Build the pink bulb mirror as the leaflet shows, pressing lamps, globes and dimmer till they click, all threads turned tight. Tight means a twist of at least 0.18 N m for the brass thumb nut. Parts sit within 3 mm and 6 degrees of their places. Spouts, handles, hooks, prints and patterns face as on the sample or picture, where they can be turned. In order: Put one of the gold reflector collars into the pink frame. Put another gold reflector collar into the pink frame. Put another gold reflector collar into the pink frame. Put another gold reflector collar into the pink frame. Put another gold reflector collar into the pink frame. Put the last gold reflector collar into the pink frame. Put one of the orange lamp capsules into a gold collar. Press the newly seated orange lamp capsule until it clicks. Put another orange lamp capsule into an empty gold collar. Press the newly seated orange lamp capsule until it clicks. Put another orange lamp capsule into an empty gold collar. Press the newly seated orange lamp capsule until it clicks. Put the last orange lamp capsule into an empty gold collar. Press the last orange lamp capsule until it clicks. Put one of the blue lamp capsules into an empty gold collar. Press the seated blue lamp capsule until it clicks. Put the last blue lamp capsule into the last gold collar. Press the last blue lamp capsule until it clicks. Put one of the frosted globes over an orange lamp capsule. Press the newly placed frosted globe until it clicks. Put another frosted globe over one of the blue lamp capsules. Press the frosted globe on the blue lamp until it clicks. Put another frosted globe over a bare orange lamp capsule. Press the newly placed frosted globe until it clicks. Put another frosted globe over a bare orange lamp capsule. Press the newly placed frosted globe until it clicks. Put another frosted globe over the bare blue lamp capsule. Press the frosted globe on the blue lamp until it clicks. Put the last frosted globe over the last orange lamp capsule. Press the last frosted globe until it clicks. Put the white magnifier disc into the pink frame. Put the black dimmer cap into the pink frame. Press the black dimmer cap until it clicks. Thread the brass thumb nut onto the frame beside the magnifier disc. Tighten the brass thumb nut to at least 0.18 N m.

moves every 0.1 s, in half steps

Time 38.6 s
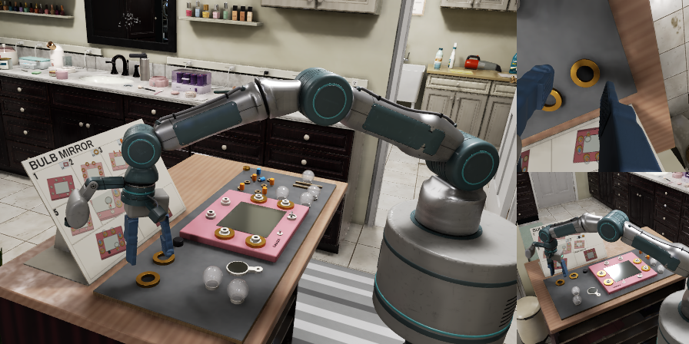C522 R444642450492600495412491453062e538552474

R502548499
R502558499
R504554499
R506540500
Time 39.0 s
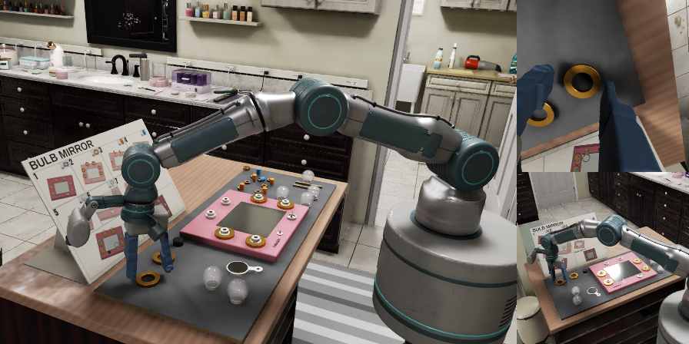C522 R444653449492600496412491453062e536557473

R507524502
R507512502
hold
R503500500
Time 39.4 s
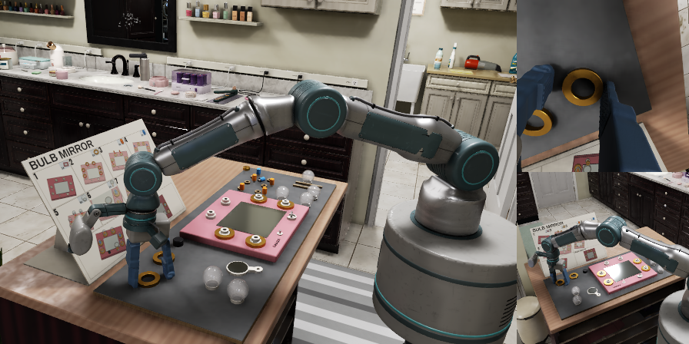C522 R444656450492600495412491453062e536558473

R503500500500500500483
hold
hold
R503500500
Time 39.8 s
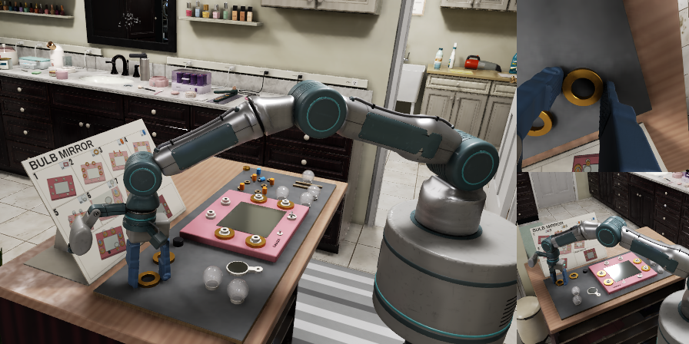C522 R444656450492600496412491453051e536558473

hold
hold
R503500500500500500493
hold
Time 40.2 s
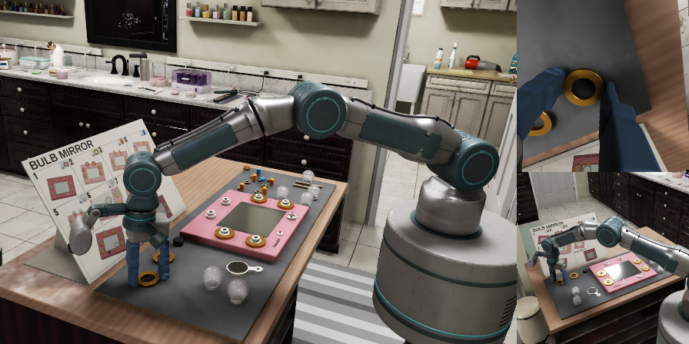C522 R444656450492600496412491453050e536559473

R503500500501500502504
hold
hold
hold
hold
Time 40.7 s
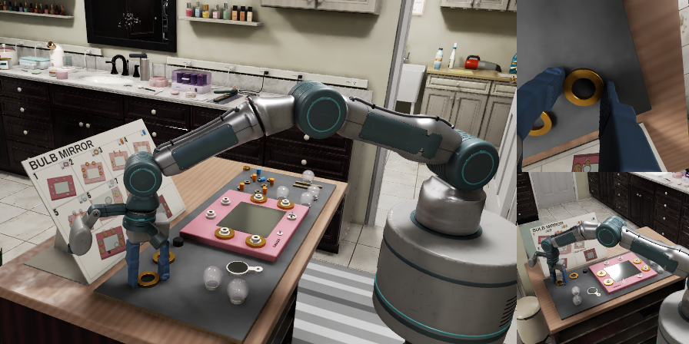C522 R444656450492600496412491453050e536558473

R508490512
R515478527
R523466549
R532462568
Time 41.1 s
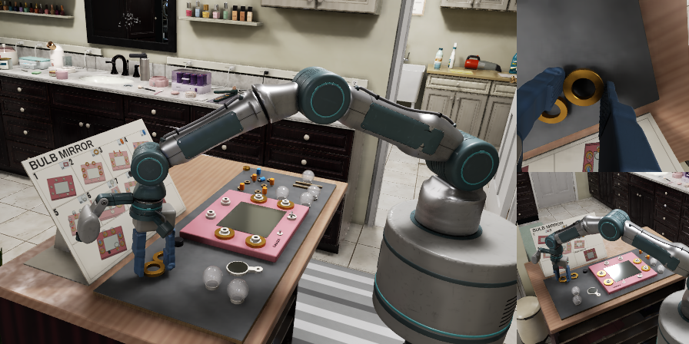C522 R447651456491600496412490453050e538552476

R537462587499500498500
R542468595
R545474601
R543478603
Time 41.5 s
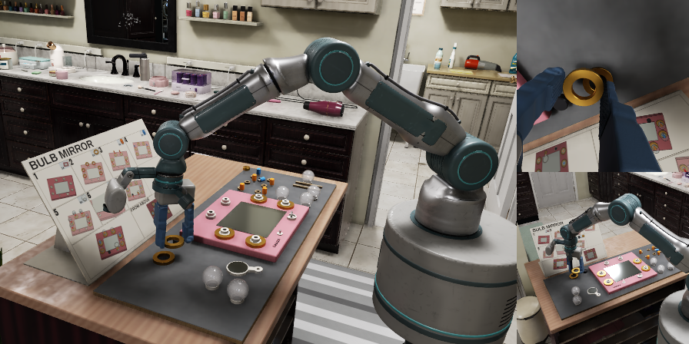C522 R455645476491600495412490453050e543537486

R543480603
R545484601
R546488603
R546494603
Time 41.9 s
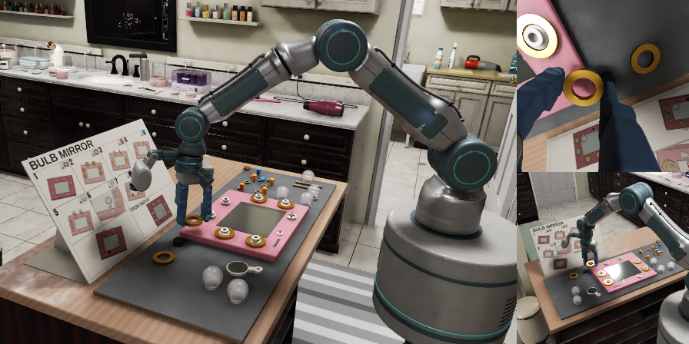C522 R464642498492600495412490453050e549528497

R545504604
R542510598
R535514581
R525512557
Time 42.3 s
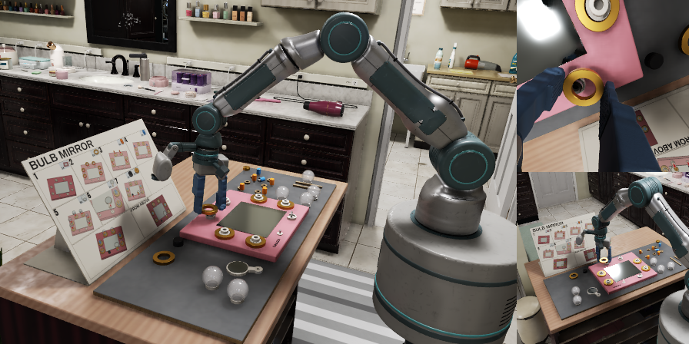C522 R472644516492600495412490453050e553524507

R515508529
R506504510
hold
hold
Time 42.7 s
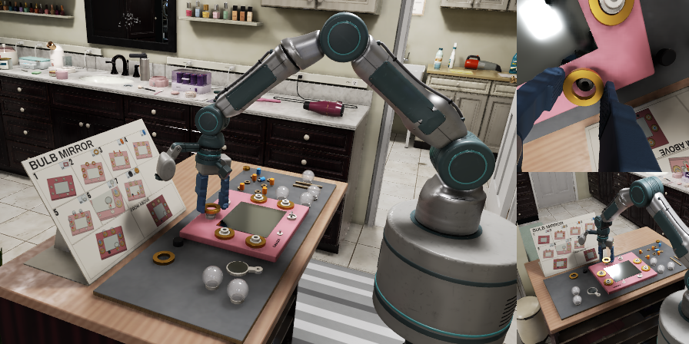C522 R473644518492600495412491453050e553524509

R502506499501500502500
R502512499
R503516497
R503514500
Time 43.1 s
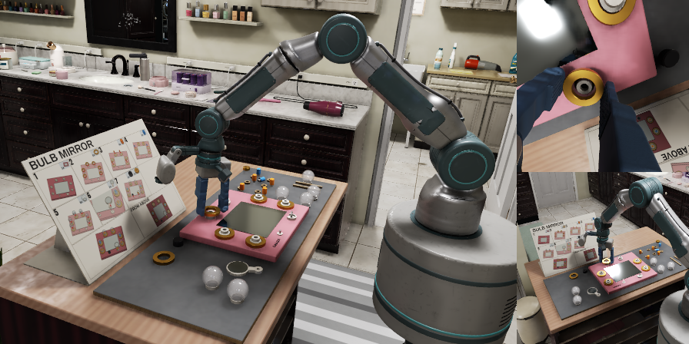C522 R473647518492600496412491453050e552525509

R503514500
R503512500
R503514500
R503514500
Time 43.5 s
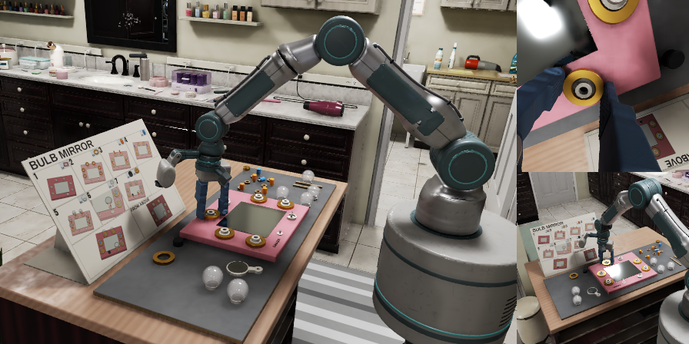C522 R473650518492600496412491453050e551526509

R503512500
hold
R503502500500500503500
hold
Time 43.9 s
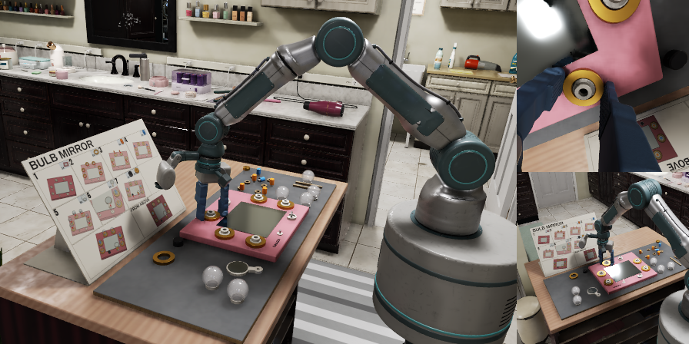C522 R473650518491600496412490453050e551527509

hold
R503502500500500500512
hold
hold
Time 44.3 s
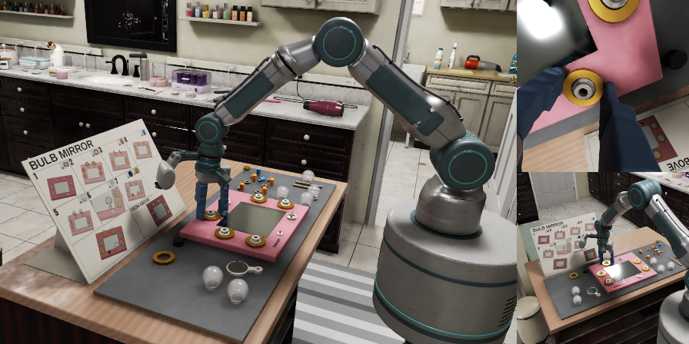C522 R472650518491600496412490453053e551527509

R504502499
hold
hold
hold
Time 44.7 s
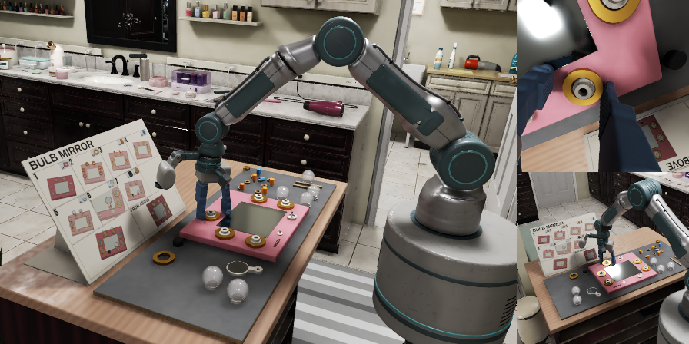C522 R473650518491600496412491453062e551527509

R503504500498500501500
hold
hold
R497486490
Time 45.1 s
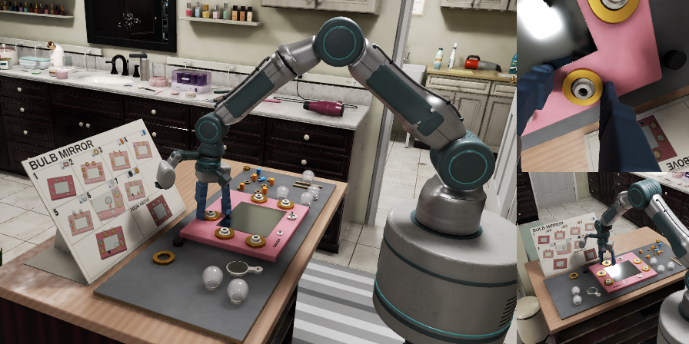C522 R473650518492600496412491453062e551527509

R488468474
R477452451500498503500
R470454434500496500500
R461466415500494500500
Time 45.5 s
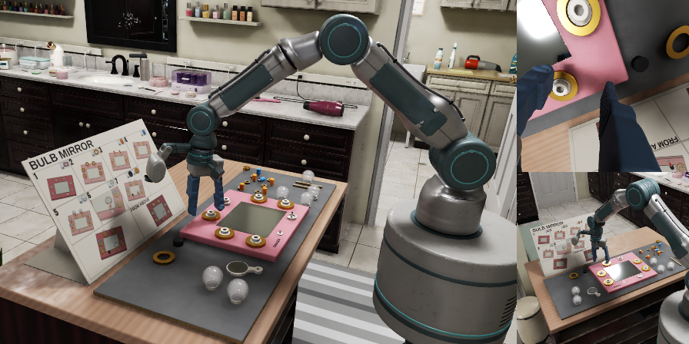C522 R467641507492600496413491451062e552525504

R456484403500494500500
R454496397500494500500
R454502397498494501500
R452506399498494501500
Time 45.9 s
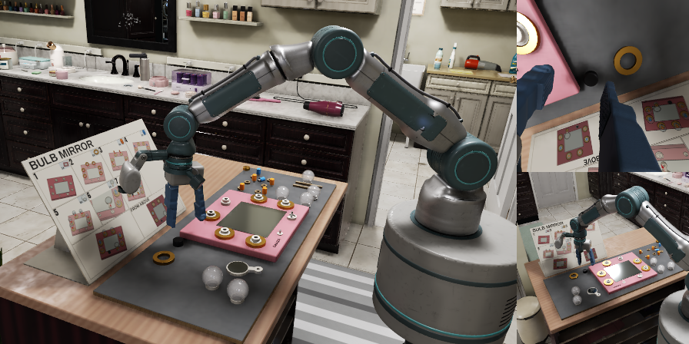C522 R457640486492600495415491447062e547531494

R455506402
R464506418498496501500
R476504441498496501500
R488502471
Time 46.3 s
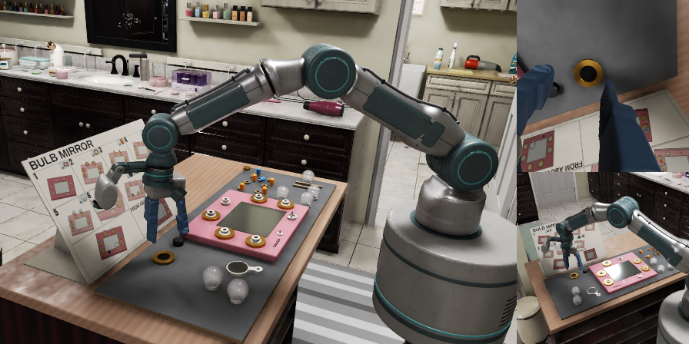C522 R449641471493600495417491445062e542540486

hold
hold
hold
R503514500
